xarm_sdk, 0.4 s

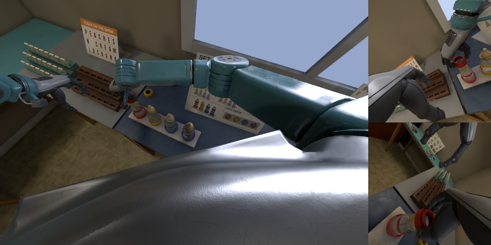R 494 142 175, 16 -12 -98, 60 80 0, 47, tips 15 12 124, 22 74 125, 4 74 125. L 458 299 254, -1 0 -100, -94 34 1, 68, tips 15 -5 125, 22 -88 126, 4 -88 125. Base. Camera 96 -15 644, 41 -10 -91, -25 -97 0
right.set_servo_cartesian([493.6, 142.1, 175.0, 180.0, 11.6, 142.8])
right.set_gripper_position(412)
right.move_thumb(14.8, 12.2, 124.3)
right.move_index(21.8, 73.7, 125.3)
right.move_middle(4.1, 73.7, 125.2)
left.set_servo_cartesian([458.5, 299.0, 253.7, 179.7, 0.1, -109.9])
left.set_gripper_position(605)
left.move_thumb(15.2, -5.0, 124.9)
left.move_index(21.5, -88.2, 125.8)
left.move_middle(4.3, -88.4, 125.4)
base.move(0.0, 0.0, 0.0)

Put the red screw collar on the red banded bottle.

right.set_servo_cartesian([494.0, 143.0, 134.7, 179.9, 11.7, 142.7])
right.set_gripper_position(282)
right.move_thumb(16.2, 31.9, 121.4)
right.move_index(19.8, 61.7, 123.3)
right.move_middle(5.1, 64.8, 122.2)
left.set_gripper_position(606)
left.move_thumb(15.3, -5.1, 124.9)
left.move_index(21.2, -87.7, 125.8)
left.move_middle(4.3, -89.1, 125.4)
base.move(-0.2, 0.2, 0.0)
